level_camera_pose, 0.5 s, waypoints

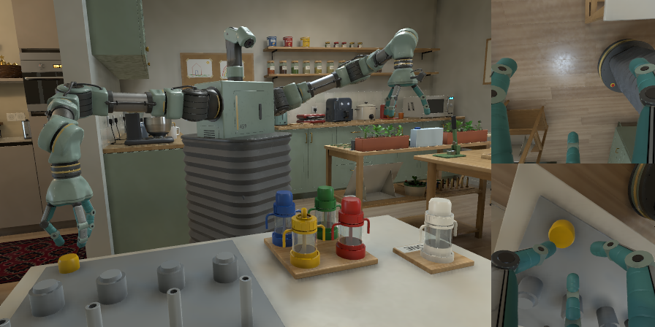R -414 288 729, 0 100 0, 96 0 28, 50, tips 0 -33 147, 29 17 146, -28 16 146. L 555 37 1176, 0 100 0, -73 0 -68, 142, tips 0 82 147, 71 -41 147, -71 -41 147. Base. Camera 373, -1 17 99, 100 4 0
R397572432500600500596500528050t500500500i500500500m500500500 L639509544500600500427500432142t500500500i500500500m500500500 B500500500

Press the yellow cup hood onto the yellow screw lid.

R391574431500600500596500527049i499500499 B500501500
